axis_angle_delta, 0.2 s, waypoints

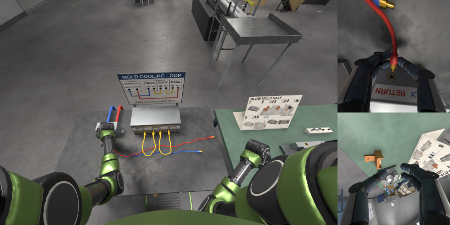R 279 -565 210, 33 -58 -75, 94 11 34, 30, tips 0 -24 145, 12 23 147, -12 23 147. L 502 421 62, 9 -5 -100, 1 100 -5, 11, tips 0 15 144, 12 -13 146, -12 -13 146. Base. Camera 105 -4 977, 57 -3 -82, -6 -100 0

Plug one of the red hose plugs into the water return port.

right position: 0.0 0.0 0.0; thumb: 0.0 0.0 0.0; index: 0.0 0.0 0.0; middle: 0.0 0.0 0.0
left position: 1.3 -0.2 0.1; gripper: 0.0; thumb: 0.0 -2.8 -1.5; index: 0.0 2.5 -1.2; middle: 0.0 2.6 -1.4
base: 0.0 -0.1 0.0
